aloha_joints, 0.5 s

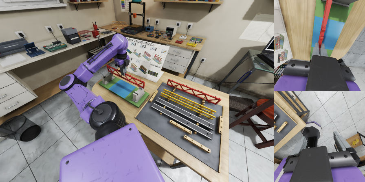R joints 164 55 41 115 93 113 -173, 397 -257 241, 0 0 -100, -1 -100 0, 94. L joints 102 118 101 108 -30 -147 -14, 261 602 146, 0 1 -100, -89 -45 0, 7. Torso joints 629. Head 62 47. Camera 87 71 544, 32 60 -73, 88 -47 0
[1.778, 2.054, 1.765, 1.881, -0.520, -2.567, -0.248, 0.07, 2.869, 0.955, 0.717, 2.009, 1.615, 1.977, -3.019, 1.00, 0.629, 1.083, 0.819]

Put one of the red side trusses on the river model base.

[1.797, 2.071, 1.715, 1.894, -0.590, -2.499, -0.307, 0.00, 2.868, 0.957, 0.717, 2.012, 1.614, 1.974, -3.016, 1.00, 0.631, 1.080, 0.819]
